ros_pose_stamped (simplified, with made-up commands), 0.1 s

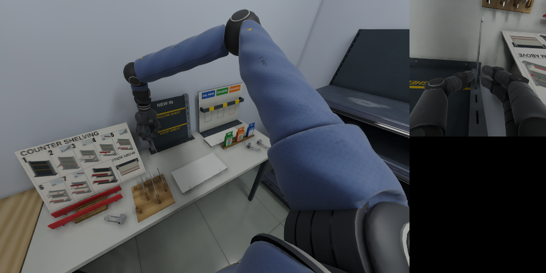R 850 -70 165, 7 7 -99, -7 100 7, 14, tips 0 -19 176, 15 17 178, -15 18 178. Base. Camera 134 -46 656, 69 -38 -61, -48 -88 0
pose: {position: {x: 0.8503, y: -0.0703, z: 0.1645}, orientation: {x: -0.034, y: 0.998, z: 0.035, w: 0.038}}
gripper: {position: 0.0144}
thumb: {thumb_x: 0.0000, thumb_y: -0.0192, thumb_z: 0.1759}
index: {index_x: 0.0152, index_y: 0.0174, index_z: 0.1779}
middle: {middle_x: -0.0152, middle_y: 0.0180, middle_z: 0.1777}
base: {forward: 0.0000, left: 0.0000, turn_left: 0.000}

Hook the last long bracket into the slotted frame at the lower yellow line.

pose: {position: {x: 0.8228, y: -0.0729, z: 0.1974}, orientation: {x: -0.034, y: 0.998, z: 0.032, w: 0.035}}
gripper: {position: 0.0103}
thumb: {thumb_x: 0.0000, thumb_y: -0.0162, thumb_z: 0.1749}
index: {index_x: 0.0152, index_y: 0.0144, index_z: 0.1769}
middle: {middle_x: -0.0152, middle_y: 0.0160, middle_z: 0.1767}
